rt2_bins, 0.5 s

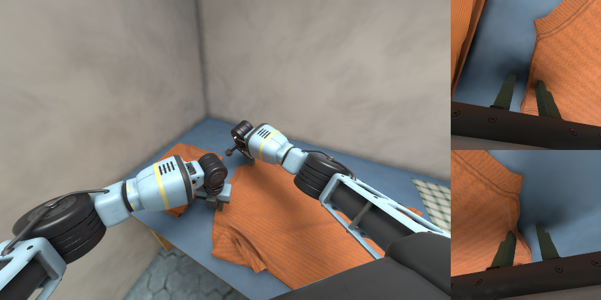R 682 -274 817, 12 -30 -95, 93 36 0, 34. L 481 -57 818, 1 0 -100, -41 -91 0, 34. Base. Head -14 40. Camera 186 -21 1343, 74 -19 -64, -25 -97 0

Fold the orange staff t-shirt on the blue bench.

0 123 126 162 136 131 126 177 127 131 163 128 128 117 177 128 128 128 128 128
